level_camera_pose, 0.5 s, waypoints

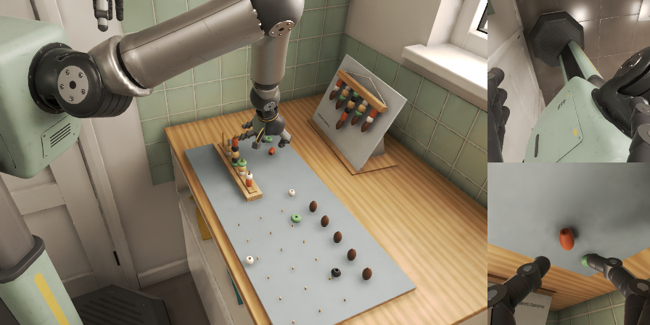R 92 665 934, 15 90 41, -92 -2 38, 39, tips 0 -29 145, 23 101 131, 0 27 147, -23 99 132. L -282 247 784, -10 98 -19, 23 -17 -96, 126, tips 0 76 145, 23 -74 147, 0 -74 147, -23 -74 147. Camera 728, 1 63 78, 100 -1 0
R523666484515590541408498538039t500500500i500500500m500500500r500500500 L430562446490598481523483404126t500500500i500500500m500500500r500500500

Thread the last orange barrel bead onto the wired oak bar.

R523674484515590541408497539033t500503500i500502498m500498500r500502498
